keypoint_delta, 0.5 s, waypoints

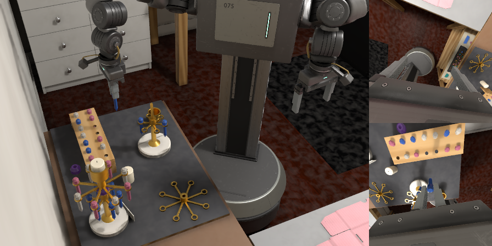R -241 880 1125, -1 100 0, -46 0 89, 17. L 381 804 981, 0 100 0, -88 0 -47, 110. Base. Camera 1116, 0 67 74, 100 0 0

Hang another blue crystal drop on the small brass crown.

R646502497498499506506499492 L500500500 B500500500
